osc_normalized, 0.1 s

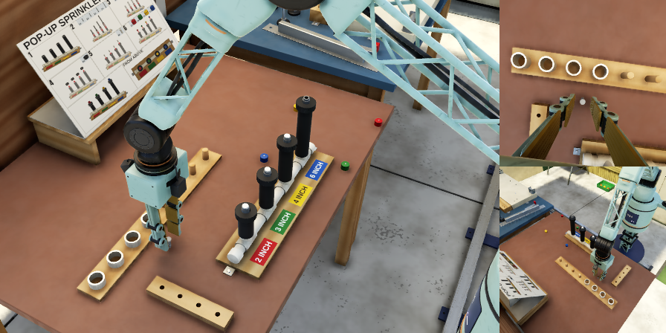R 834 157 50, 0 0 -100, 0 -100 0, 41. Camera 251 834 1109, 34 -64 -69, -88 -47 0

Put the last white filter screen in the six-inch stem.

[0.000, 0.000, 0.000, 0.000, 0.000, 0.000, 0.86]
